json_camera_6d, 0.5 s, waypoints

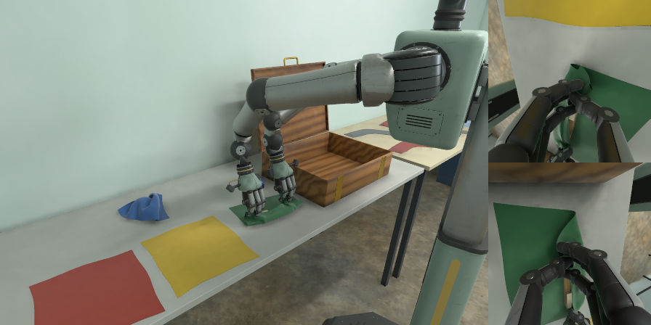R 166 136 1279, 25 96 16, 58 -2 -81, 0, tips 0 -4 141, 23 -10 141, 0 9 149, -23 -12 140. L 39 180 1186, 22 97 12, -59 3 81, 0, tips 0 8 144, 23 10 141, 0 -8 148, -23 7 141. Base. Camera 684, 2 -91 -41
{"right": {"position": [0.166, 0.136, 1.279], "rotation": [0.776, -0.292, 0.559, 0.581, -0.015, -0.814], "gripper": 0.000, "thumb": [0.000, -0.004, 0.141], "index": [0.023, -0.010, 0.141], "middle": [0.000, 0.009, 0.149], "ring": [-0.023, -0.012, 0.140]}, "left": {"position": [0.039, 0.180, 1.186], "rotation": [-0.775, 0.252, -0.580, -0.592, 0.033, 0.805], "gripper": 0.000, "thumb": [0.000, 0.008, 0.144], "index": [0.023, 0.010, 0.141], "middle": [0.000, -0.008, 0.148], "ring": [-0.023, 0.007, 0.141]}, "base": [0.000, 0.000, 0.000]}

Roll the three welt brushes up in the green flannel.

{"right": {"position": [0.160, 0.144, 1.287], "rotation": [0.784, -0.278, 0.556, 0.589, 0.045, -0.807], "gripper": 0.000, "thumb": [0.000, 0.010, 0.132], "index": [0.023, -0.009, 0.141], "middle": [0.000, -0.014, 0.139], "ring": [-0.023, -0.011, 0.140]}, "left": {"position": [0.033, 0.186, 1.193], "rotation": [-0.775, 0.256, -0.578, -0.605, -0.038, 0.795], "gripper": 0.000, "thumb": [0.000, -0.014, 0.131], "index": [0.023, 0.012, 0.140], "middle": [0.000, 0.012, 0.139], "ring": [-0.023, 0.007, 0.141]}, "base": [0.000, 0.000, 0.000]}
